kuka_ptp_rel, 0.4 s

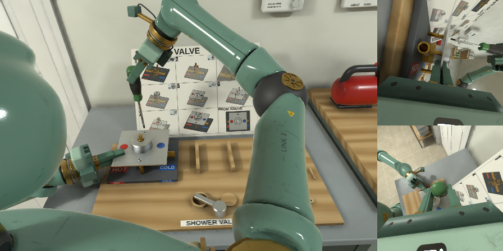R joints 110 22 -74 67 137 -92 -2, 615 -30 279, 13 61 -78, 98 -21 0, 32. L joints 52 45 -66 106 -20 12 -21, 529 33 76, 42 -91 0, 0 0 100, 4. Torso joints 265. Base. Camera -15 -179 599, 78 2 -62, -1 -100 -5

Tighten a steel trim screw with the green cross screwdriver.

R: PTP_REL {A1 -1.82, A2 1.13, A3 0.00, A4 2.62, A5 -2.41, A6 2.52, A7 -0.05}
R: GRIP(0.0)
L: GRIP(0.0)
